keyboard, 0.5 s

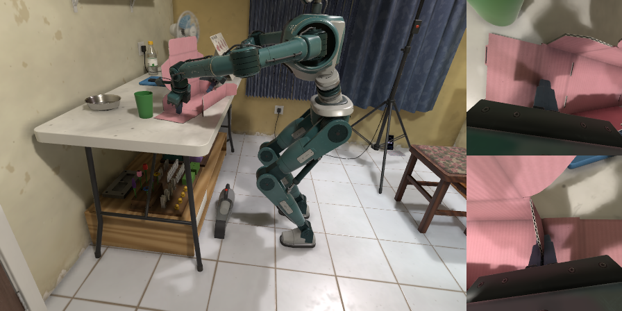R -119 394 1503, -54 84 7, 14 1 99, 2. L -223 395 1152, -14 89 44, 39 -36 85, 0. Base. Camera 1153, 2 47 88, 100 -4 0

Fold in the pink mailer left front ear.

R> x2 L> d55 f1 s5 q9
